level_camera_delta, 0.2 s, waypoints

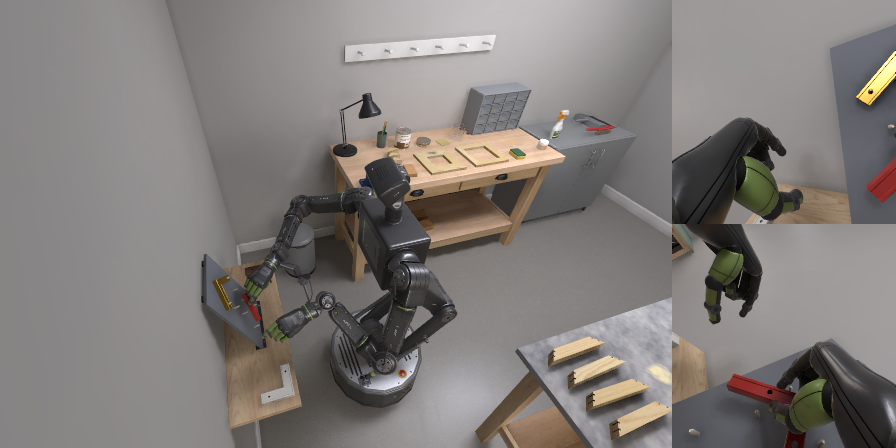R -317 1030 718, -50 67 -55, -5 -66 -75, 7, tips 16 31 124, 17 60 126, 6 45 63, -10 43 56, -22 41 51. L -226 1035 590, -71 70 -13, 44 58 68, 30, tips 14 -16 124, 15 -78 125, 6 -43 74, -10 -40 66, -22 -39 60. Base. Camera 1227, 0 66 75, 100 0 0

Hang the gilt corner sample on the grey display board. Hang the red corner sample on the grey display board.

R500500500500500500493t501515495i501485495m500500500r500500499l500500500 L516532464521472497501t500500500i500500500m500500499r500500500l500500500 B500500500
